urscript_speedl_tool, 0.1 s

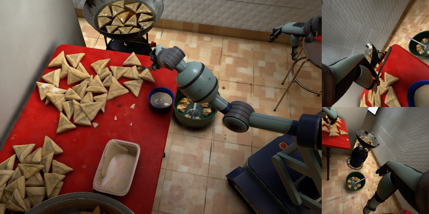R 466 808 804, 0 100 0, -56 0 83, 96, tips 15 -12 123, 21 106 124, 4 106 125, -13 107 122. L -35 879 776, -52 85 9, -16 0 -99, 0, tips 15 -38 124, 16 -55 126, 7 -43 70, -10 -41 62. Camera 988, 0 83 55, 100 0 0

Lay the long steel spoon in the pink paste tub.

speedl(in_tool([0.000, 0.000, 0.000, 0.00, 0.00, 0.00]), a=5) # right
rq_move(0) # right
set_thumb([0.000, 0.000, 0.000]) # right
set_index([0.000, 0.000, 0.000]) # right
set_middle([0.000, 0.000, 0.000]) # right
set_ring([0.000, 0.000, 0.000]) # right
speedl(in_tool([-0.037, 0.178, 0.014, -0.36, 0.01, -0.60]), a=5) # left
rq_move(255) # left
set_thumb([0.000, 0.000, 0.000]) # left
set_index([0.000, 0.000, 0.000]) # left
set_middle([0.000, 0.000, 0.000]) # left
set_ring([0.000, 0.000, 0.000]) # left
